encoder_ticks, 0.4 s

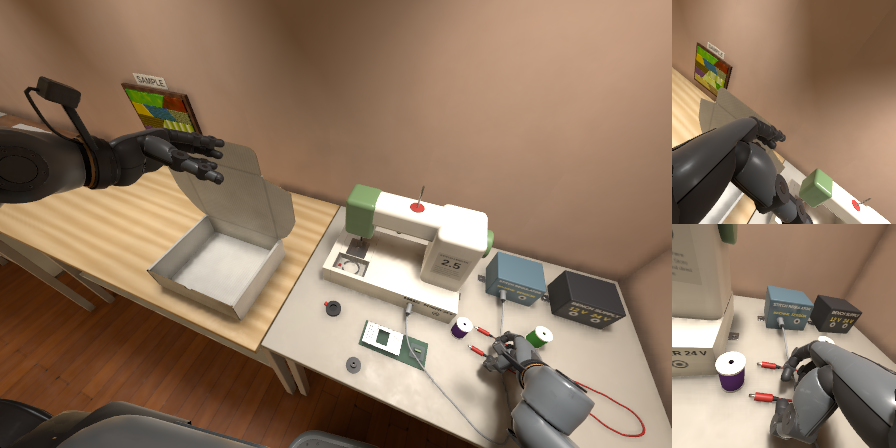R joints -22 56 -30 117 -7 -47 107, 414 -313 35, 18 31 -94, 76 -65 -7, 13, tips 17 26 108, 26 66 109, 6 44 75, -13 40 67. L joints -30 66 47 127 -87 52 -111, 454 289 475, 40 -78 -47, -84 -52 15, 96, tips 17 13 122, 29 -106 123, 6 -107 125, -18 -107 121. Torso joints 726. Base. Camera 129 16 721, 67 14 -73, 21 -98 0
1792,2684,1704,3376,1963,1515,3265,13,17,26,108,26,66,109,6,44,75,-13,40,67,1702,2794,2578,3498,1057,2643,789,96,17,13,122,29,-106,123,6,-107,125,-18,-107,121,726,0,0,2048

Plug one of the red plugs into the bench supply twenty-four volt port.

1785,2691,1710,3363,1949,1552,3258,12,17,26,108,26,66,109,6,44,74,-13,40,67,1701,2794,2579,3498,1057,2643,790,96,17,13,122,29,-106,124,6,-107,125,-18,-107,121,726,0,0,2048
